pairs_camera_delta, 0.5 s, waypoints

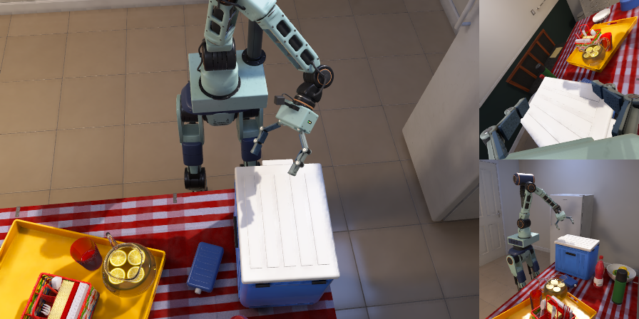R 91 13 1322, -46 89 6, -66 -39 64, 138. Camera 1602, 2 -50 -86

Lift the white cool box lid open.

position x=+20 y=-13 z=+102 rotation rx=+5.1 ry=+34.8 rz=-6.1
